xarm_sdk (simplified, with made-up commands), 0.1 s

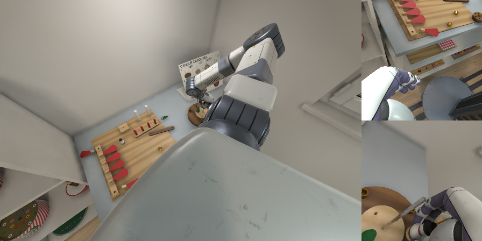R 243 -613 914, -2 -2 -100, -66 -75 2, 19, tips 15 29 125, 24 64 125, 6 63 125, -10 42 59, -22 40 54. L 152 332 1006, -57 -37 -74, -79 49 37, 96, tips 15 12 123, 21 -106 124, 4 -106 125, -13 -107 122, -28 -104 102. Base. Head -58 55. Camera 89 -62 1521, 30 -49 -82, -85 -53 0
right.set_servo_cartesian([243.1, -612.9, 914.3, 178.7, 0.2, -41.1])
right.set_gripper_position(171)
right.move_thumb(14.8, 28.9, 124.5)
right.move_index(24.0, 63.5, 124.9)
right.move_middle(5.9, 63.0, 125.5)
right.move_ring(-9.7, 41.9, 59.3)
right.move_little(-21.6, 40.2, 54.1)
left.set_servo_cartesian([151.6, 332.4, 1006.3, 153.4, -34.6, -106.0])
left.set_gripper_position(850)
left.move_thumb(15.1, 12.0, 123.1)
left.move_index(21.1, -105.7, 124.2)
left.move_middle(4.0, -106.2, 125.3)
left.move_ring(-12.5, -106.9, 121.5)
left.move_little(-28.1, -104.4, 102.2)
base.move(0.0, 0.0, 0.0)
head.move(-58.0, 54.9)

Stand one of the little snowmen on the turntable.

right.set_servo_cartesian([243.5, -611.5, 877.3, 178.6, 0.0, -41.0])
right.set_gripper_position(41)
right.move_thumb(15.2, 35.4, 123.2)
right.move_index(23.6, 61.0, 124.2)
right.move_middle(5.9, 58.5, 123.8)
right.move_ring(-9.7, 42.0, 59.1)
right.move_little(-21.1, 40.2, 54.9)
left.set_servo_cartesian([151.4, 332.6, 1006.2, 153.4, -34.6, -106.0])
base.move(-0.1, -0.2, 0.0)
head.move(-57.9, 54.9)
